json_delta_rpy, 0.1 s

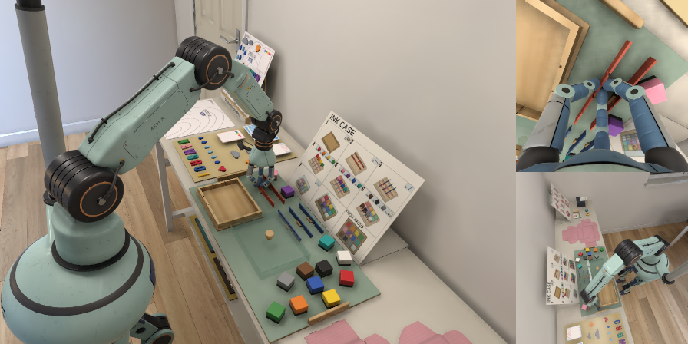R 507 214 30, -5 1 -100, 100 0 -5, 6, tips 0 -12 147, 8 5 148, -10 6 147. Base. Camera 12 -705 836, 38 71 -59, 90 -44 4

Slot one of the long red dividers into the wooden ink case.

{"arm": {"position": {"x": 0.1, "y": 0.0, "z": 4.9}, "grip": 0.00, "thumb": {"thumb_x": 0.0, "thumb_y": 5.6, "thumb_z": -3.2}, "index": {"index_x": -4.1, "index_y": -0.9, "index_z": -3.6}, "middle": {"middle_x": 6.6, "middle_y": -3.3, "middle_z": -3.3}}}
